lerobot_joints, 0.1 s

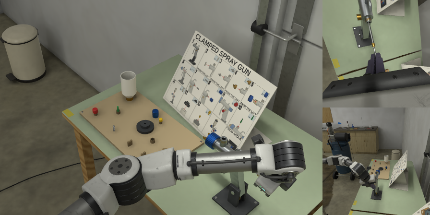R joints 5 94 80 56 -61 -98 45, 887 -312 174, 39 20 -90, 91 -24 35, 3. Torso joints 632. Base. Camera 155 -467 1030, 63 43 -65, 56 -83 -1
{"j1.pos": 4.9, "j2.pos": 93.8, "j3.pos": 79.9, "j4.pos": 55.6, "j5.pos": -61.1, "j6.pos": -98.1, "j7.pos": 45.4, "grip.pos": 2, "t1.pos": 632.0, "forward.pos": 0.0, "left.pos": 0.0, "turn_left.pos": 0.0}

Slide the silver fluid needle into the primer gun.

{"j1.pos": 4.0, "j2.pos": 93.7, "j3.pos": 79.8, "j4.pos": 56.3, "j5.pos": -61.1, "j6.pos": -98.2, "j7.pos": 45.5, "grip.pos": 0, "t1.pos": 632.0, "forward.pos": 0.1, "left.pos": 0.1, "turn_left.pos": 0.0}
